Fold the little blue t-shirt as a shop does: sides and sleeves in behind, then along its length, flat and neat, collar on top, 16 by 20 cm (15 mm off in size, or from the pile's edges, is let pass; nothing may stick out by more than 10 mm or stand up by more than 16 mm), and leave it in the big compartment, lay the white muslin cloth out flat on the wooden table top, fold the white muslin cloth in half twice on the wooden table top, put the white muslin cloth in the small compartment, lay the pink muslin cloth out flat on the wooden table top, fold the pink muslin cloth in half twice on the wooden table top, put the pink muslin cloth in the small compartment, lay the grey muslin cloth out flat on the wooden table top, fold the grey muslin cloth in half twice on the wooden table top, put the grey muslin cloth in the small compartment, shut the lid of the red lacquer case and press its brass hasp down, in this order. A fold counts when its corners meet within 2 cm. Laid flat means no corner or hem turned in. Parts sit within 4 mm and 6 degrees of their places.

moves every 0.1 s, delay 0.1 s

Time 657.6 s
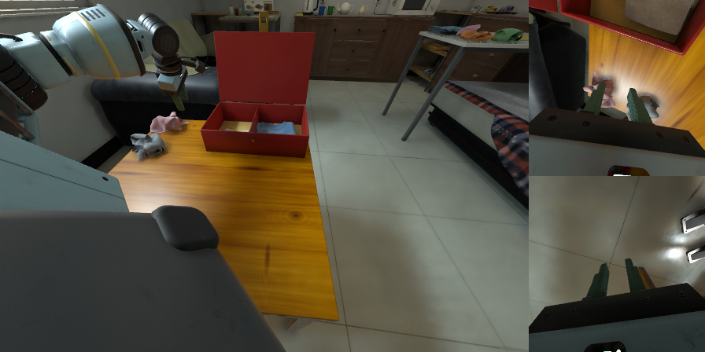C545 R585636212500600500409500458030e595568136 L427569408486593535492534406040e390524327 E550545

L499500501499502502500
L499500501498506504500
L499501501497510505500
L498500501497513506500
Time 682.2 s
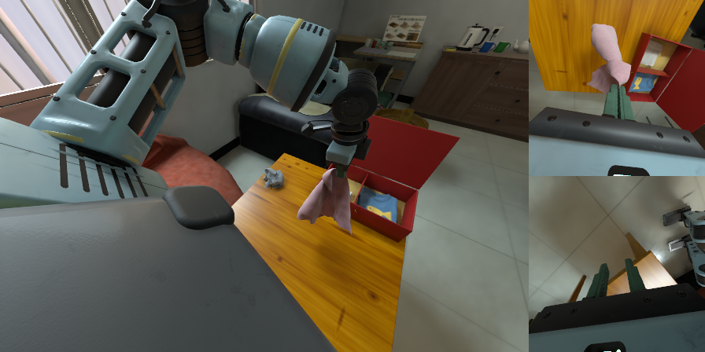C545 R602642226500600500409500458030e597586149 L552585335523597510556478580002e467507340 E550545

E495500
E475500
E444500
E410500
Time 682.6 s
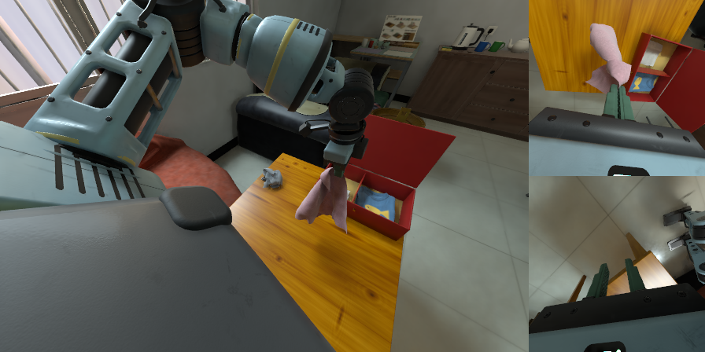C545 R602642231500600500412500453030e601586154 L546585338523597512551478583002e461507338 E547545

E384500
E371500
E375500
E394500
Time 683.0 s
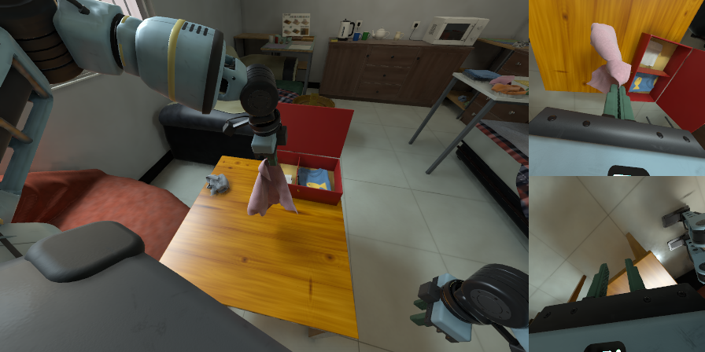C545 R589642280500600500444500417030e625586211 L490585347515597521506478597002e414507307 E519545

E426500
hold
hold
hold
